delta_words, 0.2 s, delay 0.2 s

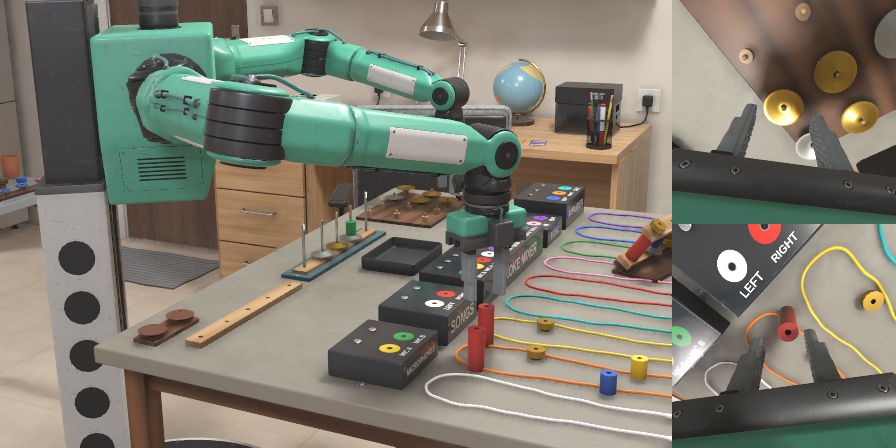R 209 479 1318, 0 100 0, 89 0 46, 42. L 245 510 2101, 0 100 0, -30 0 95, 56. Base. Camera 569, -1 27 96, 100 2 0

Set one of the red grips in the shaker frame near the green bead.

R right 2 down 15 away 3 L right 0 B500500500
